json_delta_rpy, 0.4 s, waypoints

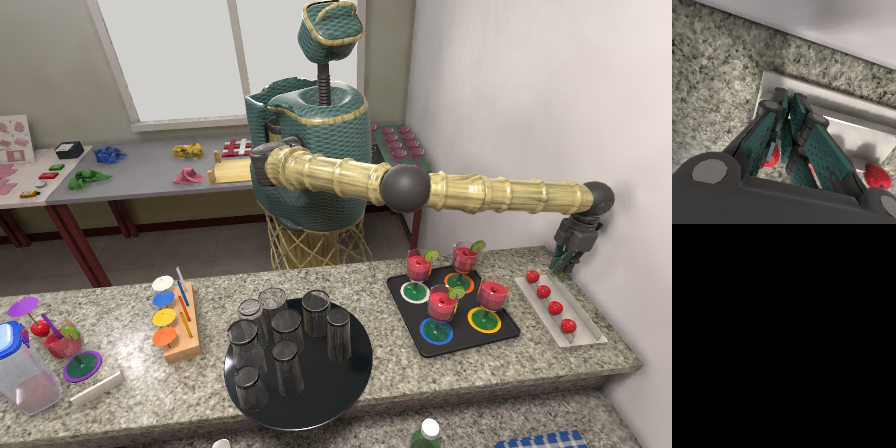R 811 293 1181, 0 0 -100, 88 -48 0, 6. Base. Camera 1094 -667 1954, -66 44 -61, 57 82 -2

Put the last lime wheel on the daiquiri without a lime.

{"arm": {"position": {"x": -3.9, "y": -48.1, "z": 55.7}, "rotation": {"roll": 0.0, "pitch": 0.1, "yaw": 2.4}, "grip": 0.00}, "base": {"forward": 0.3, "left": 0.0, "turn_left": 0.0}}
